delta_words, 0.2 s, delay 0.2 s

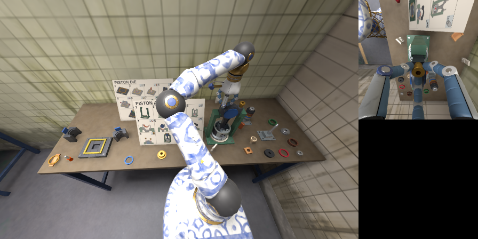R 235 436 460, 2 100 0, 44 -1 90, 22, tips 0 -19 145, 16 10 145, -16 9 145. Base. Camera 753, 0 78 63, 100 0 0

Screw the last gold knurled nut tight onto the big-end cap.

R left 1 up 2 near 1 tipaway 0 open 5t500497500i501500500m498502500 B500500500
